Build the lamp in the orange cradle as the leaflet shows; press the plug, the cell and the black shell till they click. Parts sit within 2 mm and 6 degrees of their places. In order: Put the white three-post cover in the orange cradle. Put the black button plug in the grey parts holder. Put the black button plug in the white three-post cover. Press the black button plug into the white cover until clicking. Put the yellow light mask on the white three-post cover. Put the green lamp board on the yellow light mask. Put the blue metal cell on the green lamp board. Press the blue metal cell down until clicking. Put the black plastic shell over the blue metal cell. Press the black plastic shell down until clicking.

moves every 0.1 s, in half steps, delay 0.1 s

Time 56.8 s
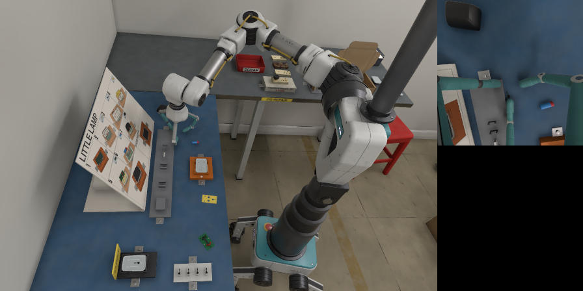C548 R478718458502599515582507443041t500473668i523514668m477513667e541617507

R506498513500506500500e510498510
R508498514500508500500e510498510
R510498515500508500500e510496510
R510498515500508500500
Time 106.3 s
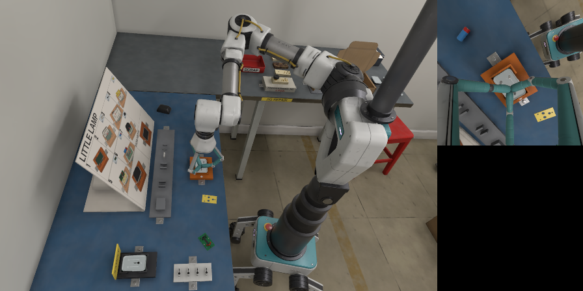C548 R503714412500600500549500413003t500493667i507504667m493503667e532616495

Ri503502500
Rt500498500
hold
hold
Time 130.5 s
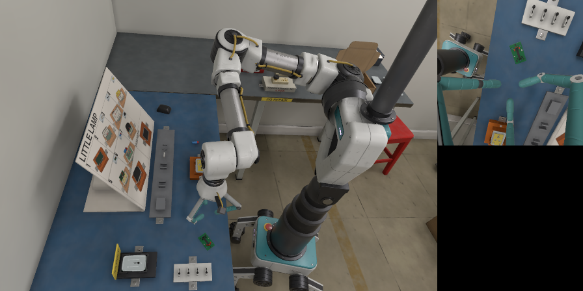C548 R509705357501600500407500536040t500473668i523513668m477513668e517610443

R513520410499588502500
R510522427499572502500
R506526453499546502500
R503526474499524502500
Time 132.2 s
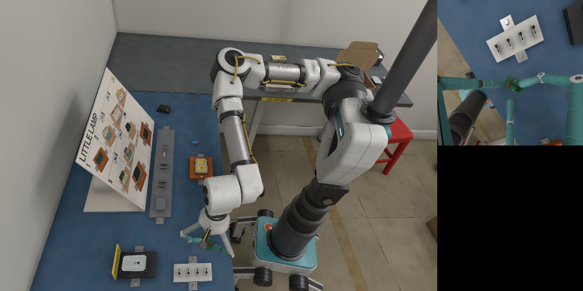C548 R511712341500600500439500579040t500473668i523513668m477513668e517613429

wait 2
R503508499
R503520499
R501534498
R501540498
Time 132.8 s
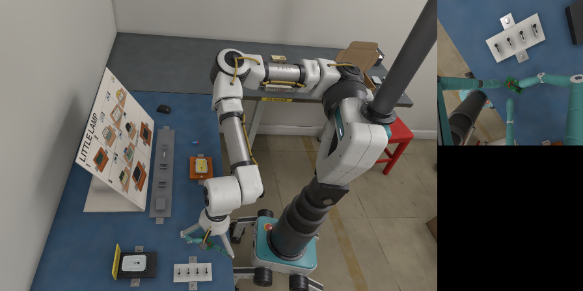C548 R511714341500600500439500579040t500473668i523513668m477513668e517615429

R501536498
R501528498
hold
hold
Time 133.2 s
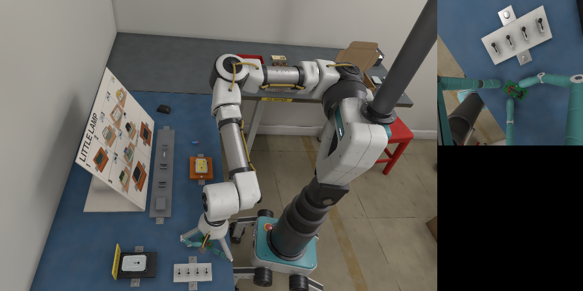C548 R511720341500600500439500579040t500474667i523513668m477513668e517618428

hold
Rt500502501i497499500m503498500
Rt500505501i495497500m505497500
hold
Rt500505500i496498500m504498500
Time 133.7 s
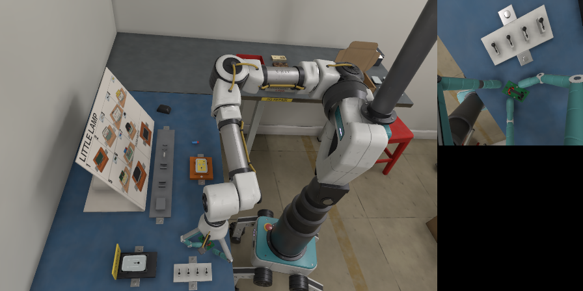C548 R511720340500600500439500579033t500477667i520511668m480511668e517618428

Rt500501499i497499498m503499498
R502502501t500501498i495498497m505498497
hold
hold
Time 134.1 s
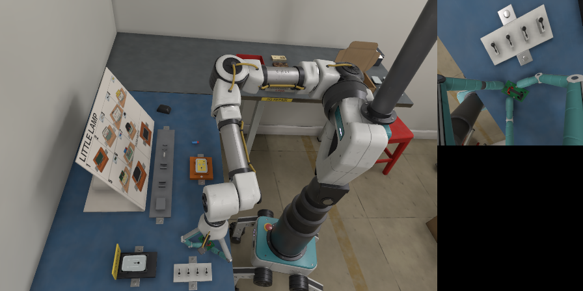C548 R511720341500600500439500579030t500480666i520510667m480510667e517618428

hold
R503492499
R503484499e501488503
R501472498e501482503
R501464498e501478505
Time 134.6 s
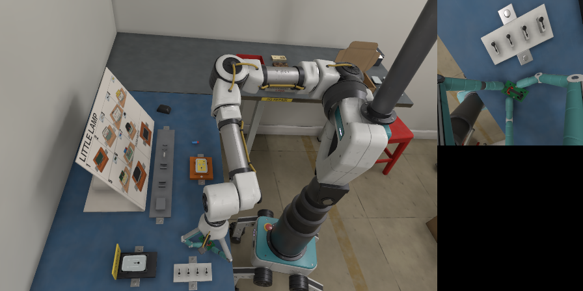C548 R511719341500600500439500579030t500480666i520510667m480510667e517616428

R501462498e501480505
R500466500e501482505
hold
hold
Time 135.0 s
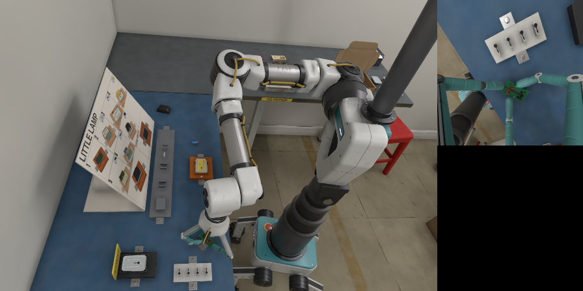C548 R511713341500600500439500580030t500480666i520510667m480510667e517613429

R503496499
hold
hold
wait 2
R499496509500492500500
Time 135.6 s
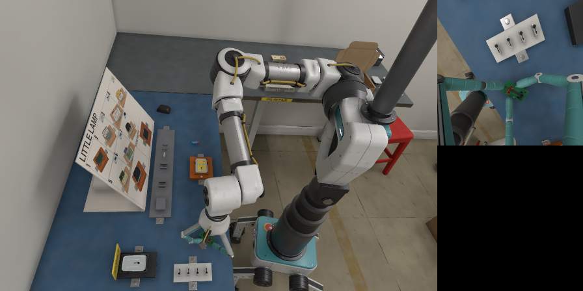C548 R511712341500600500439500579030t500480666i520510667m480510667e518613429

R500492521500478500500
R496484544500456500500
R494478566500436500500
R490472585500418500500
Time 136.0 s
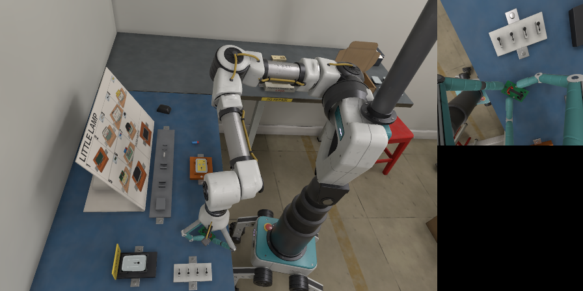C548 R510711346500600500425500566030t500480666i520510667m480510667e517612435

R491470596500406500500e501480595
R490468601501400498500
R491470603503398499500
R491474603503398499500
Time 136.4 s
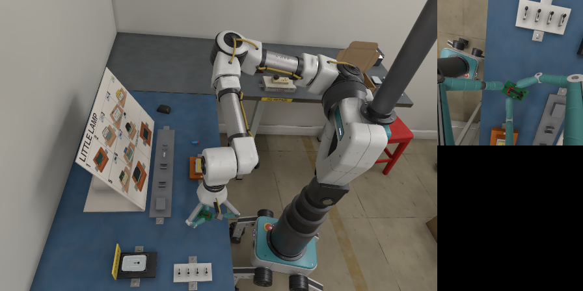C548 R508706363500600500401500517030t500480666i520510667m480510667e518609451

R491478603502398501500
R491484603500398500500e523492601
R491490603500398500500
R491498603503398499500
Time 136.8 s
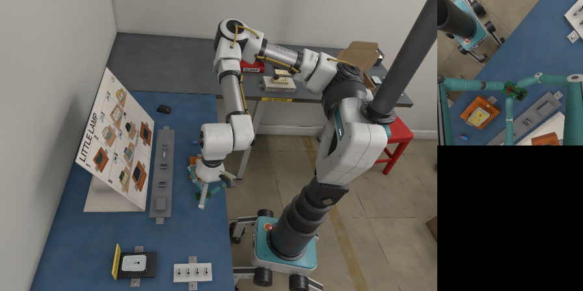C548 R507703380500600499408500460030t500480666i520510667m480510667e521608469

R491504603503398499500
R489508602503398499500
R488512604502398501500e539512592
R489514602502398501500e542508587
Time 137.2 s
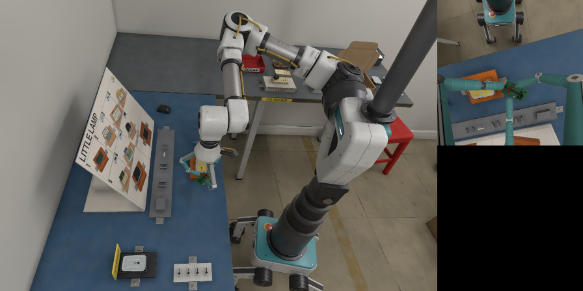C548 R505704398500600500445500417030t500480666i520510667m480510667e527609484

R491516599500400500500e546506584
R491514587500412500500e543510573
R495516573502426501500
R498520547503452499500
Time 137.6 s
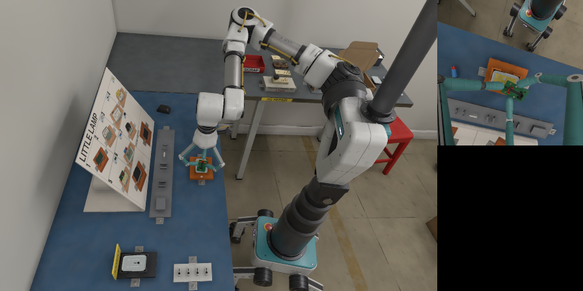C548 R503708414500600499497499400030t500480666i520509667m480510667e534611497

R498522524503474499500
R500518507
R500510500
hold
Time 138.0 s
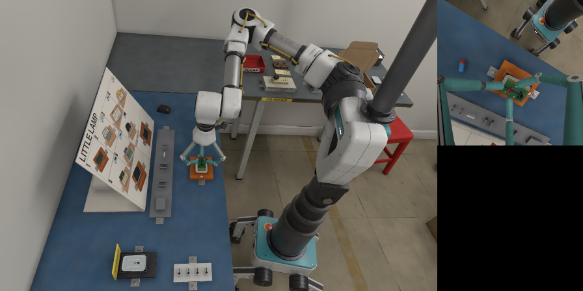C548 R503710417500600500505500400030t500480666i520510667m480510667e535613498

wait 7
R502496497
hold
hold
hold
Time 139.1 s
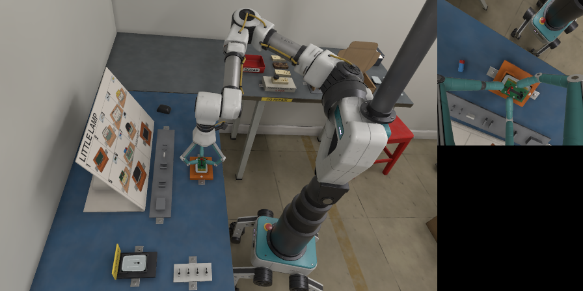C548 R503710416500600500504500400030t500480666i520510667m480510667e535612498

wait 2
R501504498498498499500
R499510497496498500500
R499514497
R501512498
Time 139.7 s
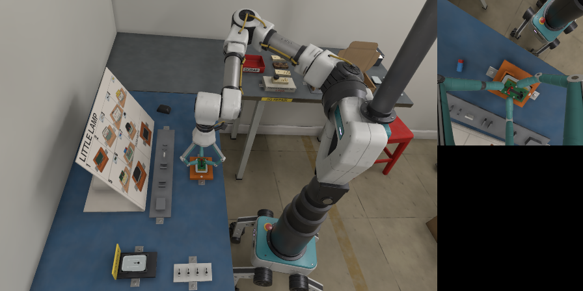C548 R503712416501600499505499400030t500480666i520510667m480510667e535614499

R501508498
hold
hold
hold
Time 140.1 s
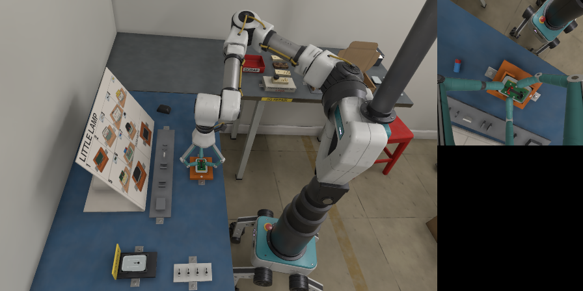C548 R503713416501600498505498400030t500480666i520510667m480510667e535615499

hold
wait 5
Ri496500499m504500499
Rt500498501i498501499m502501499
Rt500495502i501503500m498503500
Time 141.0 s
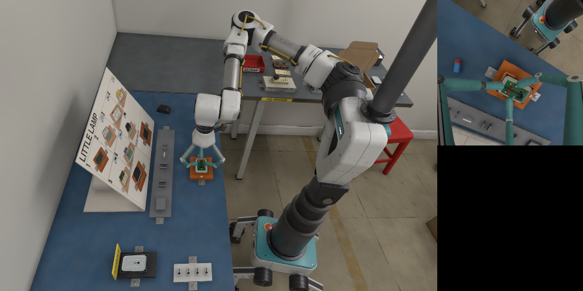C548 R503713416500600498505498400030t500480666i520510667m480510667e535615499

Rt500494502i503504500m497504500
Rm496503501
hold
R502494497t500499500m499500500
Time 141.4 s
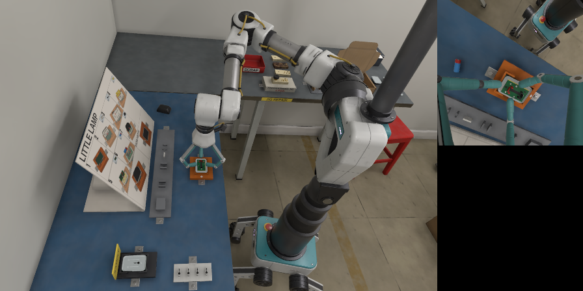C548 R503713416500600498505498400040t500474668i523513667m477513667e535615499

R502486497
R502476497
R501464498502500501500
R503458499
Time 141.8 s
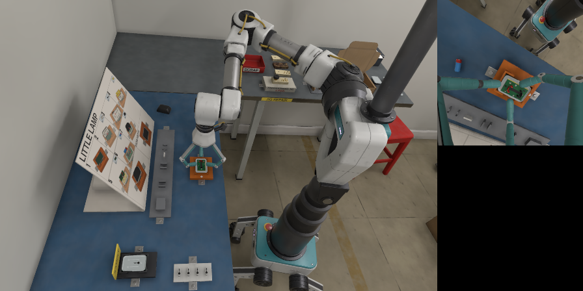C548 R503710416500600499505499400041t500473668i523514667m477513667e535613499

R503462499503500502500
R502472497
hold
hold
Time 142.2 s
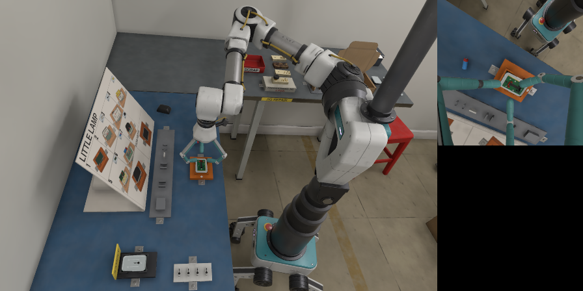C548 R503705416499600500505500400041t500473668i523514667m477513667e536610499

R501496498
hold
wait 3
R499498509500498500500t500505500i496498500m504498500
R497498526500494500500i496497500e518494522
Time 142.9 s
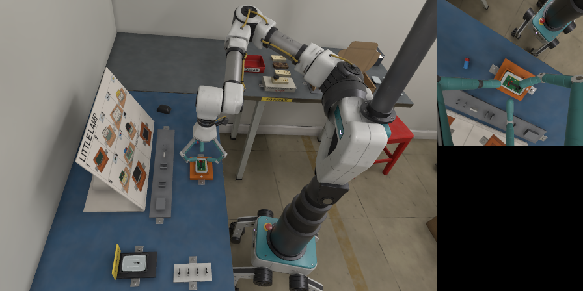C548 R503705416500600500505500400041t500473668i523514667m477513667e536610499

R490498557500490500500t500505500i496497500m504498500
R484498583500484500500i499499500
R478504605501482498500t500504498i496498498m504498498
R476510613501480498500t500501500i499500500m501499500
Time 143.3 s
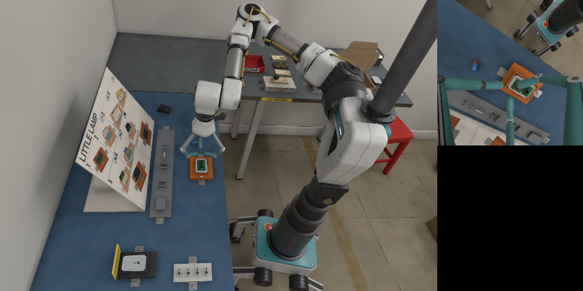C548 R501705426500600500512500401030t500479667i519511667m481511667e543610507

R479520604500482500500t500503499i496498499m503498499
R483526585502484501500t500499501i501500501m499500501e544514544
R491528552e526514527
R495524525502494501500t500498501m499501501
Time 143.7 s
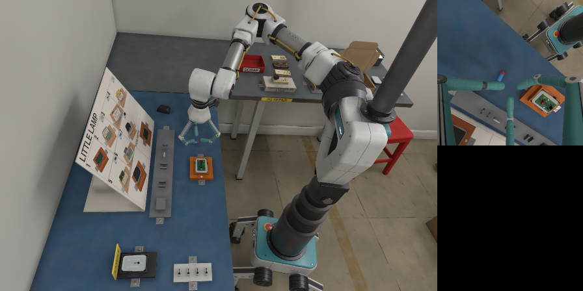C548 R497709444500600500522499402026t500480667i517510667m483510667e550613515

R499516506
R500508500
hold
hold
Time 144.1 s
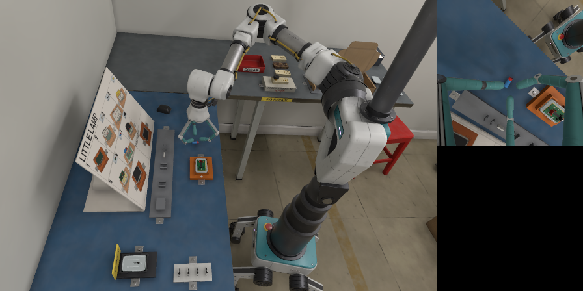C548 R497711445500600500523500403028t500480668i518510667m482510667e550614515

hold
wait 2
R503508499
R503518499
R503530499
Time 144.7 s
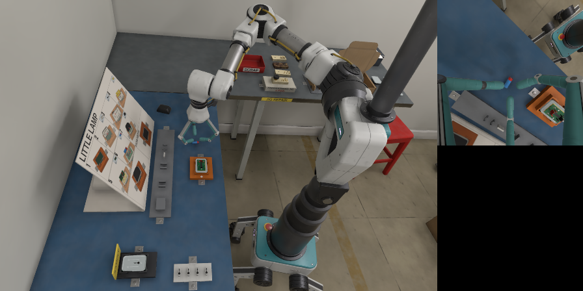C548 R497712445500600500523500403028t500480668i518510667m482510667e550615515

R501532498
R501530498
R501524498
hold
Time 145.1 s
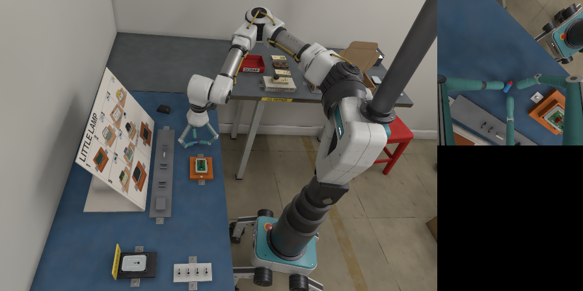C548 R497718445500600500523500403028t500480668i518510667m482510667e550618515

hold
R501500498
hold
hold
Rt500505500i496498500m504498500
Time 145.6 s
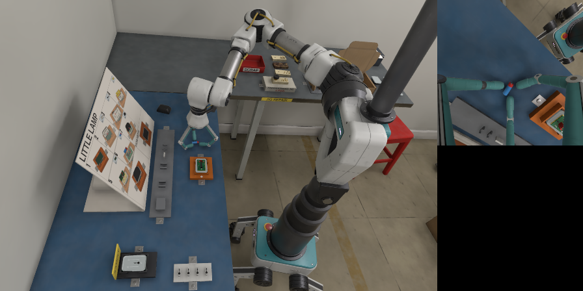C548 R497719445500600500523500403028t500480668i518510667m482510667e549618515

hold
Rt500505500m504497500
Rt500505500i496498500m504497500
Rt500505500i496498500m504497500
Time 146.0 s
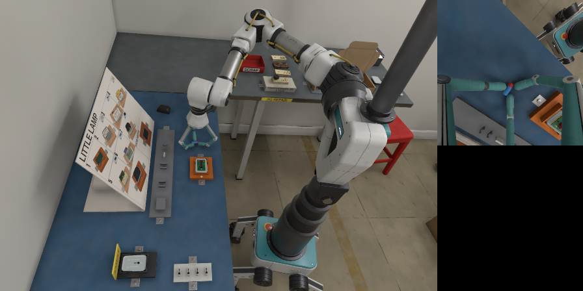C548 R497719445500600500523500403017t500486668i514508667m487507667e550618515

Rt500505500m504498500
Rt500500499i496498500m504498500
Rt500499499i496497500m505497500
Ri496497500
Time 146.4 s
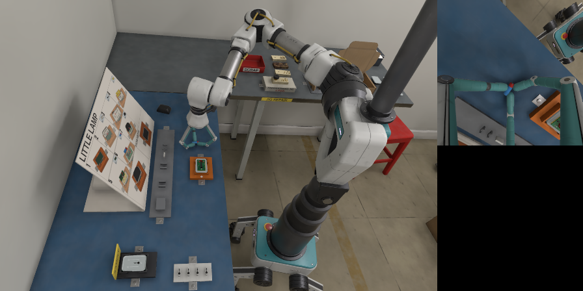C548 R497719445500600500523500403010t500487668i509506668m491506668e550618515

Ri496497500m504497500
Ri496497500m505497500
Ri496497500
Ri499499500m501499499
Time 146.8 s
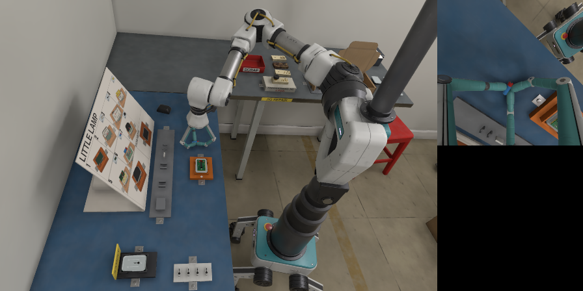C548 R497719445500600500523500403006t500485668i506504668m495504669e549618515

Rt500503498i497498497m503497497
Rt500506497i494496495m506496495
Rt500507496i492495494m508494494
Rt500506497i494496496m506496496
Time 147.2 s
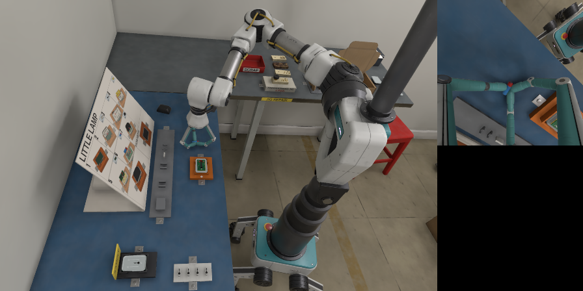C548 R497719445500600500523500403004t500486667i505504667m496504668e550618515

Rt500504498i496497497m504496497
R501494498
R501488498
R501478498
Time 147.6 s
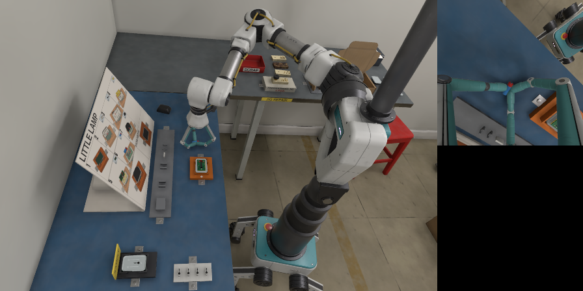C548 R497718445500600500523500403004t500487667i505504667m496504668e550618515

R502468497
R504462498
R504464498e504480500
R501472498
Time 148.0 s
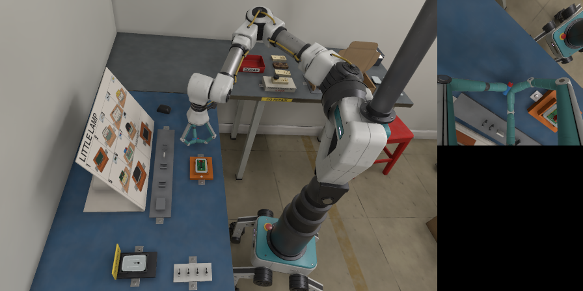C548 R497713445500600500523500403004t500487667i505504667m496504668e550616515

hold
hold
hold
hold
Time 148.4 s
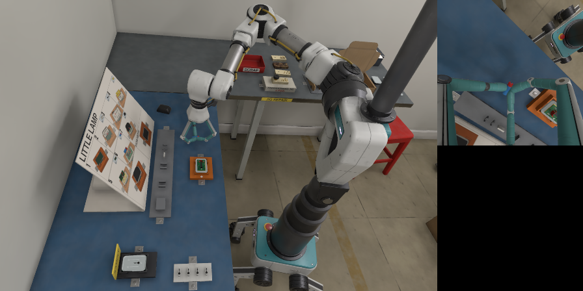C548 R497712445500600500523500403004t500487667i505504667m496504668e551614515

R503494490500490500500
R507490481500478500500
R511482465500456500500
R514474448500436500500
R517468434502416501500e471480470
